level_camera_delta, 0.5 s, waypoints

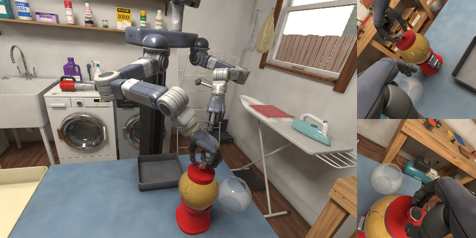R 113 378 473, -1 100 0, 100 1 -5, 35, tips 15 22 124, 23 71 125, 6 72 125, -10 40 62, -21 39 57. L 172 362 721, 0 100 0, 24 0 97, 96, tips 15 12 123, 23 -106 124, 6 -106 125, -10 -40 67, -21 -39 59. Base. Camera 1468, 4 43 90, 100 -9 0

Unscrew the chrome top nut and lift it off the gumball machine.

R501500500500591499501t500500500i500500500m500500500r500500504l500500503 L501500500t500500500i499500500m500500500r500500500l500500500 B500500500
